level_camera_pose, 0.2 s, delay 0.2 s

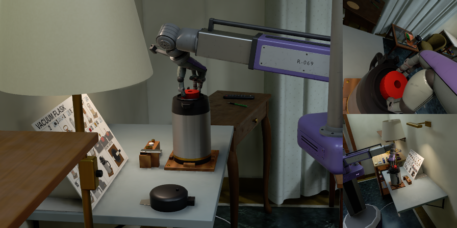R 47 436 1749, -2 100 2, 70 0 71, 52, tips 14 13 122, 23 81 123, 6 80 123, -8 29 64, -17 31 57. Base. Camera 694, -1 28 96, 100 4 0
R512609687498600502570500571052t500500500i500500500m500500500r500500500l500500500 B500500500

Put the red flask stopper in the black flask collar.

R512609687498600502571500571053t500499500i500501500m500501500r500501500l501500501
